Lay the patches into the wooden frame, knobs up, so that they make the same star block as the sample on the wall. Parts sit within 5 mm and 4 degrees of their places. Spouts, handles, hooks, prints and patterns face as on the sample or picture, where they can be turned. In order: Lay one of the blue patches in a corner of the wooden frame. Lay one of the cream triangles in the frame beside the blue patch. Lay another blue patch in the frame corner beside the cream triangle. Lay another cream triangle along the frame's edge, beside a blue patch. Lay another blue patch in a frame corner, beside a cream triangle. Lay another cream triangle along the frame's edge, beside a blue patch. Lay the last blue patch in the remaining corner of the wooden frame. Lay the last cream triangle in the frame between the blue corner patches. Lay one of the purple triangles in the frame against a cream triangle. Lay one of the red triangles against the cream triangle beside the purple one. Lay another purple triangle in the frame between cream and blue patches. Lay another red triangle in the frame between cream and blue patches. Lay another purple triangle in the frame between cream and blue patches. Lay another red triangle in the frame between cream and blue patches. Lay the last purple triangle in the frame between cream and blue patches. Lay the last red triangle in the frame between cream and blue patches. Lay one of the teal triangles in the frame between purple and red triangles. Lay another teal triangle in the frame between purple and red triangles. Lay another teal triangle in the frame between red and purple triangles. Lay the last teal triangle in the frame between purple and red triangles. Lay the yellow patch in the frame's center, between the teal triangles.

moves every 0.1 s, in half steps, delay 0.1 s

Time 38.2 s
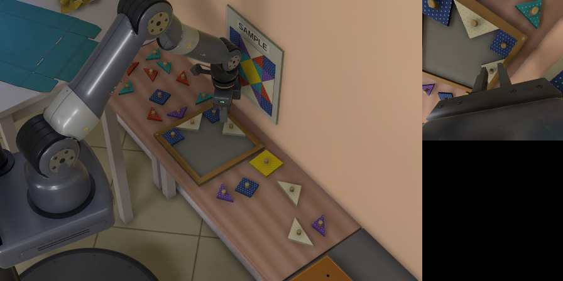C549 R499863591500600499520501598024e456739555

R413494552502526501500
R411498553502524501500
R411500553500524500500
R410502554500524500500
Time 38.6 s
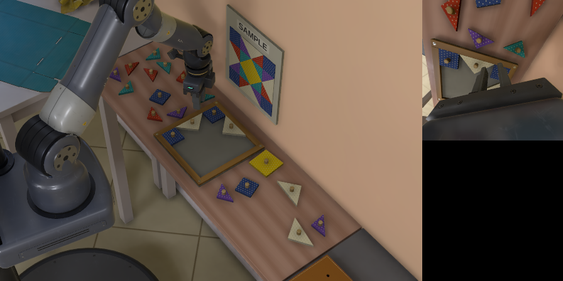C549 R482862601500600500536500593024e448737561

R412504554503524499500
R418508548502526501500
R428508540502524501500
R449508529502520501500
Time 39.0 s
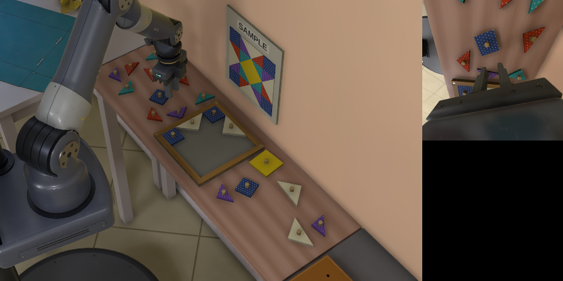C549 R463863613500600499553500585024e438737568

R468506518502516501500
R486504508
R494500501
R498498499500500500500
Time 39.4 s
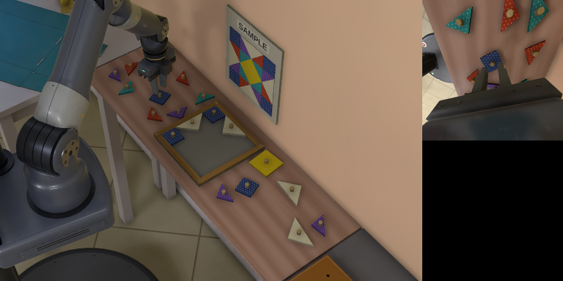C549 R456865618500600500562500578024e434739571

hold
hold
R501514498
R501528498
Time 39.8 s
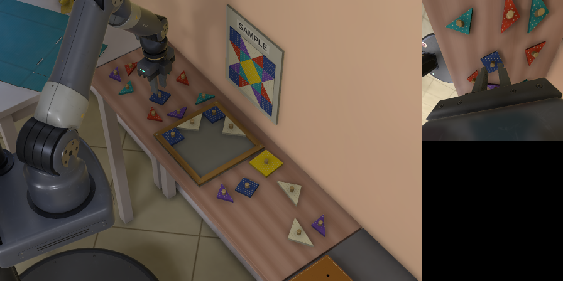C549 R455865618500600500562500578024e434739571

R501530498
R499524497500500500476
R499514497
hold
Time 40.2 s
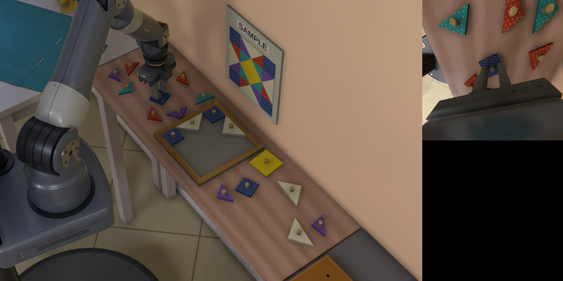C549 R456871618500600500562500578020e435743574

R498500499
hold
hold
hold
R499480497
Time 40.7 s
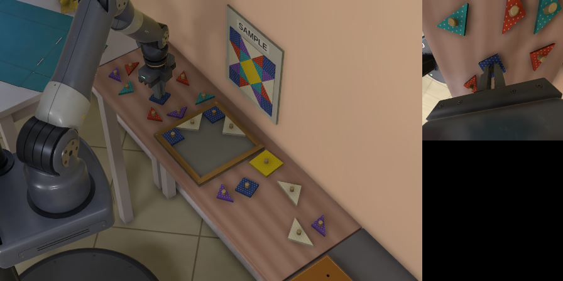C549 R455871618500600500562500578009e435743575

R500462496
R504458493500492500500
R511464490500480500500
R518472486500472500500
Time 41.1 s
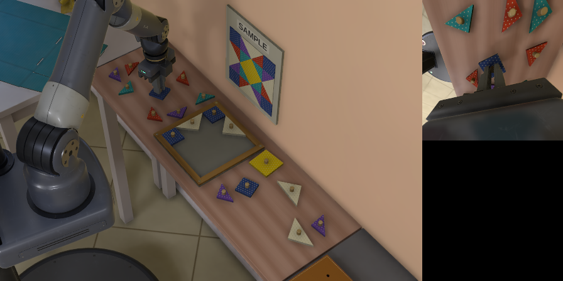C549 R456865617500600500559500581009e434739572

R523482479500466500500
R527490475500464500500
R529494476500464500500
R530496474500464500500
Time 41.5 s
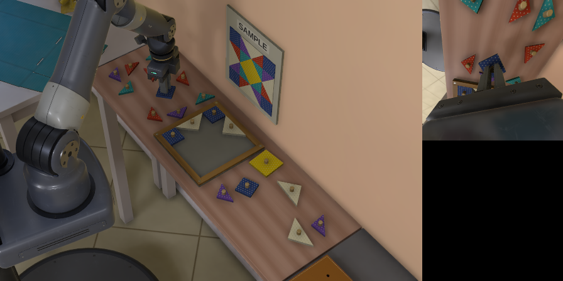C549 R461861613500600500536500593009e436736568

R530498474498464499500
R530498474498464499500
R529498476500464500500
R529498473501464498500
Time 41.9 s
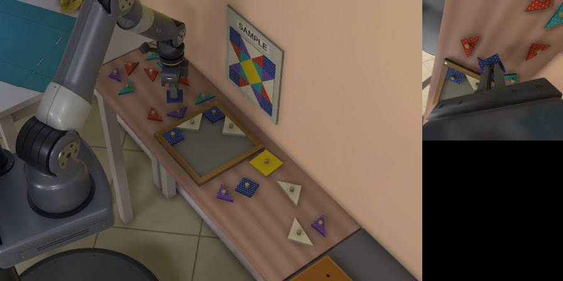C549 R468861608500600499509501600009e440735565

R529498473501464498500
R530498474500462500500
R530500474498464499500
R530500474498464499500
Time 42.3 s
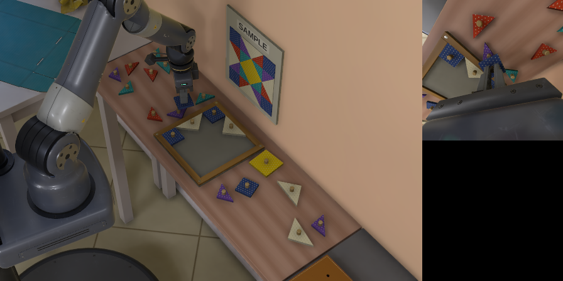C549 R475861603500600500481500598009e444735562

R529498473500464500500
R527498475500464500500
R529498476500464500500
R530498474500462500500
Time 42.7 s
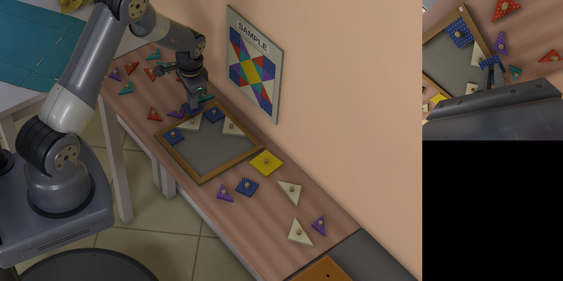C549 R482861597500600500451500587009e448735558

R530498474500462500500
R527498475498464499500
R529498473498464499500
R529498473501464498500
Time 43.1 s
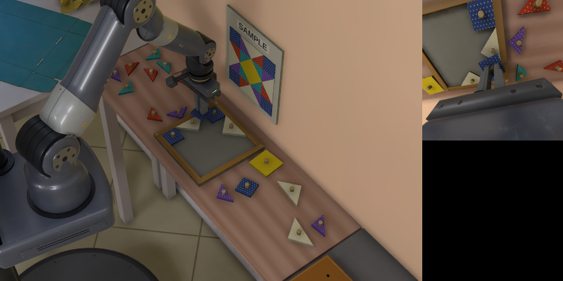C549 R487861592500600500431500573009e451735556

R529500473501464498500
R530498474498464499500
R529498476498464499500
R529498476500464500500
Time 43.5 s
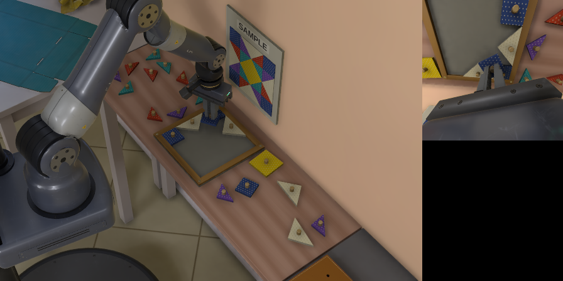C549 R495861586501600500412501548009e455736552

R527500475500464500500
R529500473500464500500
R529498473500464500500
R527498475500464500500
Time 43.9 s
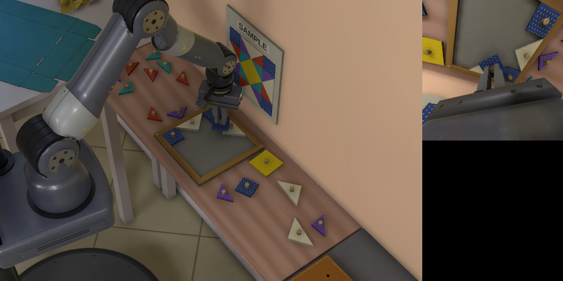C549 R501861581500600500403500525009e458736550

R529498476498464499500
R529500476498464499500
R529500473500462500500
R527502475500464500500
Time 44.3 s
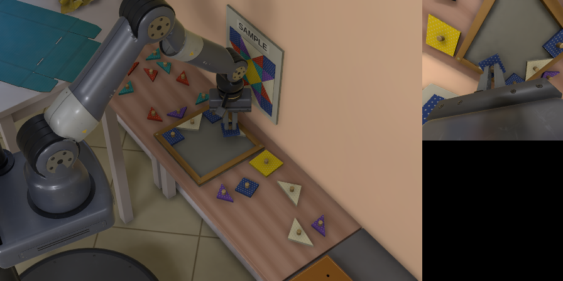C549 R508861576500600500400500494009e462738546

R527504475501464498500
R525506478501464498500
R523506479500464500500
R517506484498470499500
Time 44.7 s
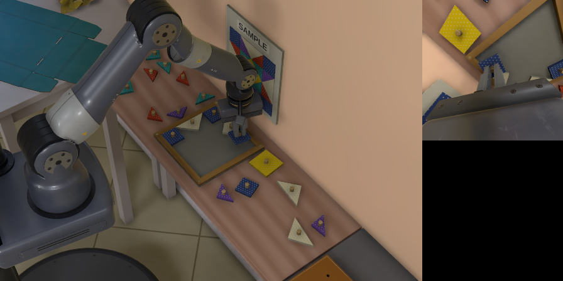C549 R513863571500600501405500470009e465739544

R511506490498476499500
R503504495500488500500
hold
hold
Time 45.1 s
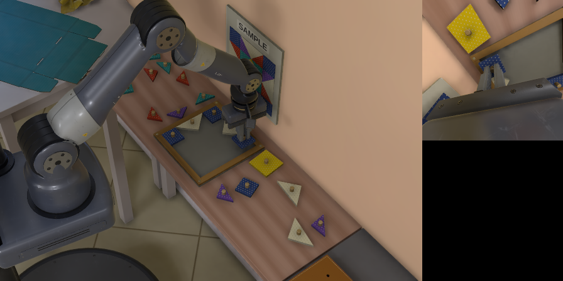C549 R515864570500600500410500456009e467741543

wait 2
R498508499499498502500
R498518499
R500520500501500503500
R499516497
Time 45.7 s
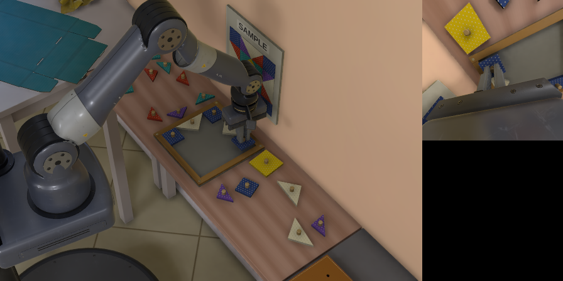C549 R515867570499600500410499456009e469744544

R499512497
R498508499
R503506499
R506504499
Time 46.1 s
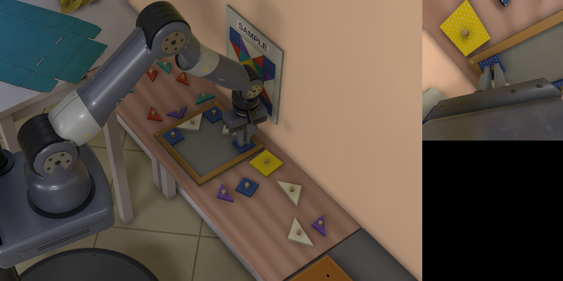C549 R515869570498600500410499456009e470745544

hold
hold
hold
R502498497500500500510
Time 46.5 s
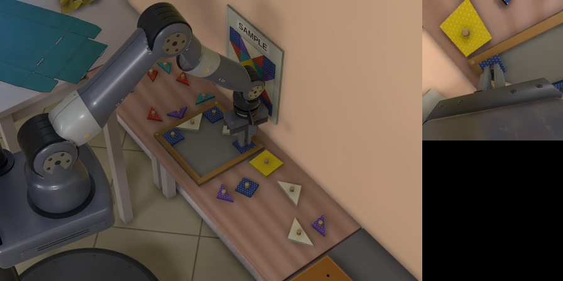C549 R516870570498600500410498456009e470746544

hold
hold
hold
R498490499
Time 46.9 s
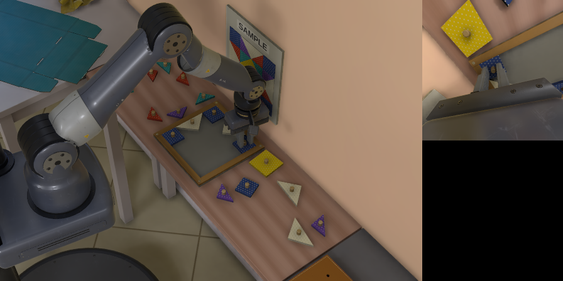C549 R516870570498600500410498456019e471746544

R498476499
R501468491501502498500
R508468476498506499500
R519474455500512500505
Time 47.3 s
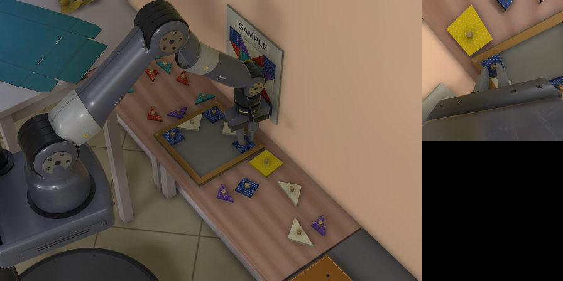C549 R517865569499600500410499457019e469743543

R527482434500518500500
R532488421500520500500
R536494412500518500500
R537498410501518498500
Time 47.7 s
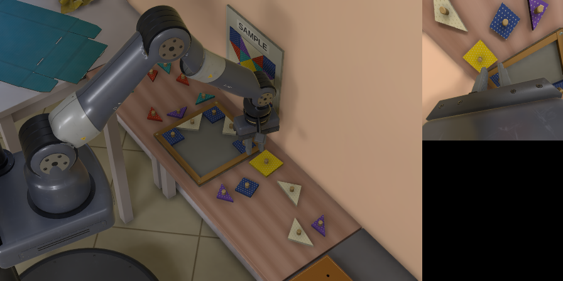C549 R523862554498600500405499469024e470741535

R538498408498520499500
R537498410498518499500
R537500410500518500500
R538500408500520500500
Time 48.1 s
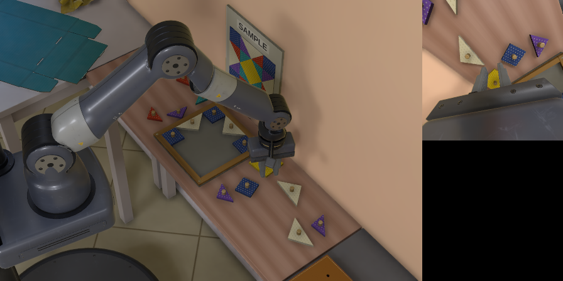C549 R533862532499600501401499485024e476742521

R539500411499518497500
R537502410499518497500
R537502410498520499500
R535504413498520499500
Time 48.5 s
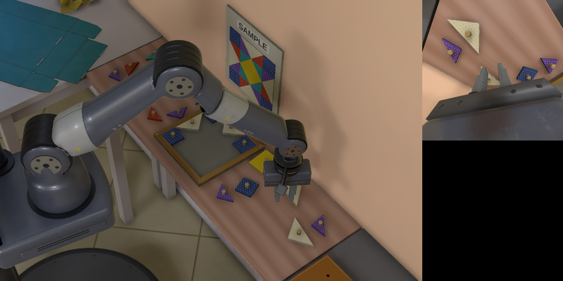C549 R540862515500600501400500498024e479745513

R531508423500518500500
R526508439500516500500
R516508458498514499500
R508504476498510499500
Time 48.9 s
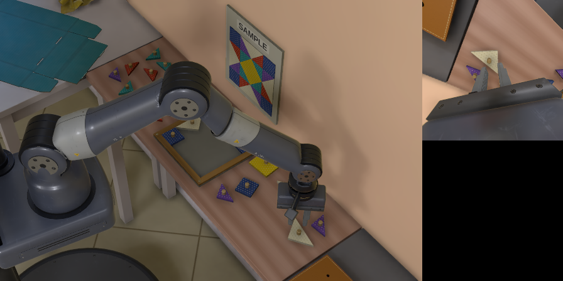C549 R547864499500600500401499511024e482751503

R503500492
hold
hold
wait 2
R497498501
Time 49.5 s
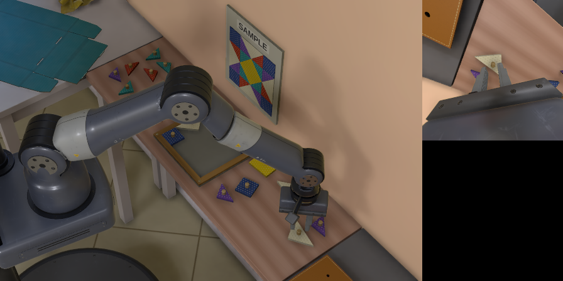C549 R548865497500600500401500514024e483752502

R496498502
hold
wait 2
R498514499
R498528499
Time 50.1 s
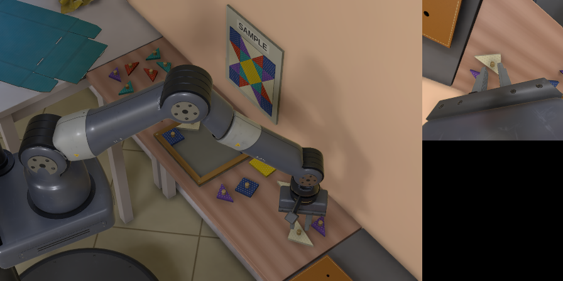C549 R548865498500600500401500514024e483752502

R500530500
R500524500500500500476
R497514501
R497506501
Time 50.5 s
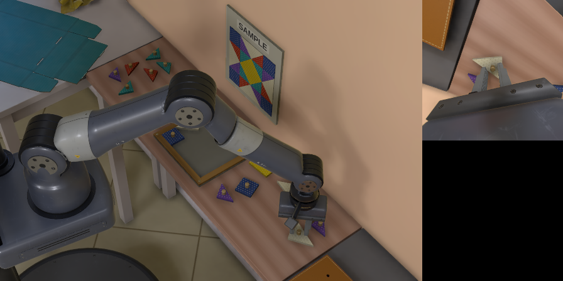C549 R548871498500600500401500514023e485756502

hold
hold
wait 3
R498480499
R497462501501502498500
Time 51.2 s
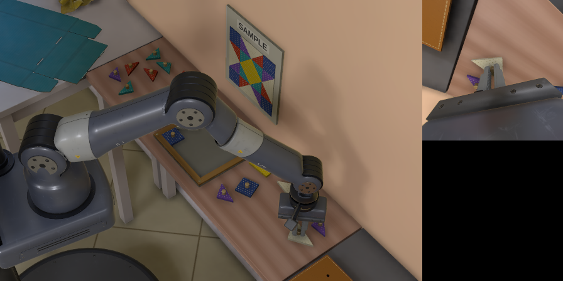C549 R548872498499600500401499514009e486756502

R490456508501510498500
R482464522500518500500
R472474537500526500500
R464482546500532500500
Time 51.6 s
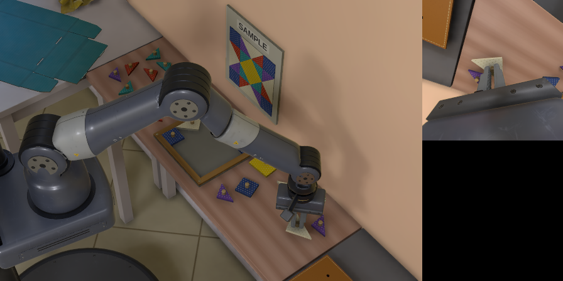C549 R545863501500600500403500524009e481748505

R458488552502534501500
R455494557502534501500
R454498559500536500500
R454498559500536500500
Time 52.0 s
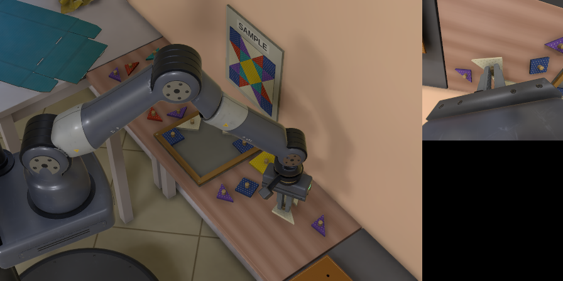C549 R538861511500600500411500545009e478743510

R454498559502536501500
R454498559502536501500
R454498559500534500500
R454500559500534500500
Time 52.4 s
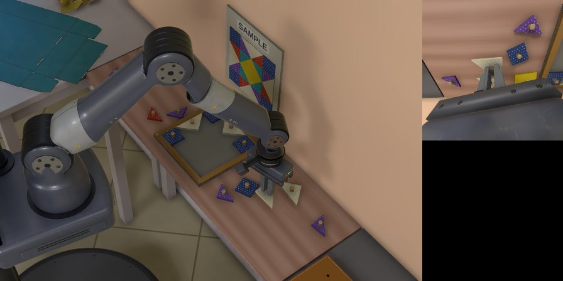C549 R527861526500600500429500570009e472737519

R455498557502534501500
R454498559503536499500
R454500559502536501500
R454502559502534501500
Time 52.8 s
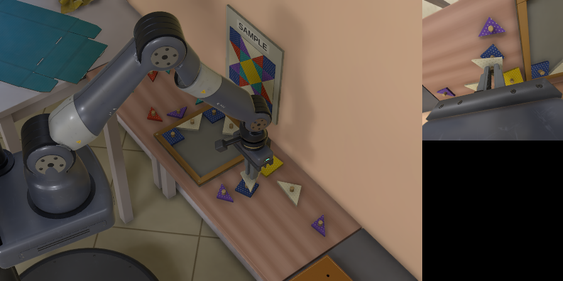C549 R518861537500600500447500585009e469735524

R454502559502534501500
R455504557500536500500
R459506550500536500500
R464508543503534499500
